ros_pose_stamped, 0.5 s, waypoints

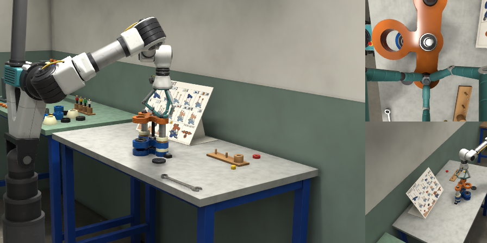R 605 -81 151, 0 1 -100, 90 -45 0, 16, tips 0 -14 168, 12 7 167, -13 8 168. Base. Camera -711 -2015 644, 58 79 -21, 81 -59 1
pose: {position: {x: 0.6046, y: -0.0808, z: 0.1512}, orientation: {x: -0.850, y: -0.526, z: -0.003, w: 0.003}}
gripper: {position: 0.0164}
thumb: {thumb_x: 0.0000, thumb_y: -0.0140, thumb_z: 0.1682}
index: {index_x: 0.0122, index_y: 0.0071, index_z: 0.1674}
middle: {middle_x: -0.0134, middle_y: 0.0080, middle_z: 0.1684}
base: {forward: 0.0000, left: 0.0000, turn_left: 0.000}

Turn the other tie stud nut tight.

pose: {position: {x: 0.6043, y: -0.0807, z: 0.1491}, orientation: {x: -0.888, y: -0.459, z: -0.001, w: 0.000}}
gripper: {position: 0.0122}
thumb: {thumb_x: 0.0000, thumb_y: 0.0085, thumb_z: 0.1505}
index: {index_x: -0.0135, index_y: -0.0078, index_z: 0.1477}
middle: {middle_x: 0.0139, middle_y: -0.0078, middle_z: 0.1467}
base: {forward: 0.0000, left: -0.0005, turn_left: 0.000}
